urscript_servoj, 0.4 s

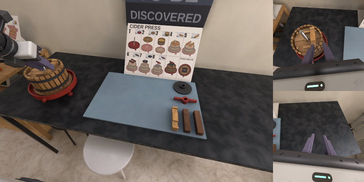R joints 94 98 -84 127 -116 70 51, 458 -473 199, 63 -20 -75, -30 -95 0, 34. L joints 88 90 -78 115 -111 72 44, 493 491 194, 57 18 -80, 30 -95 0, 34. Torso joints 264. Base. Head 12 46. Camera 149 17 494, 68 14 -72, 21 -98 0
servoj([1.6333, 1.7070, -1.4667, 2.2230, -2.0289, 1.2226, 0.8920]) # right
rq_move(187) # right
servoj([1.5437, 1.5701, -1.3649, 1.9999, -1.9310, 1.2638, 0.7759]) # left
rq_move(187) # left
set_torso([0.264])
set_base([0.000, 0.000, 0.0000])
set_head([0.2087, 0.8018])

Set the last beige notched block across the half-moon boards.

servoj([1.5036, 1.4374, -1.3365, 2.2488, -2.0263, 1.3989, 1.0795]) # left
rq_move(179) # left
set_head([0.2066, 0.8021])
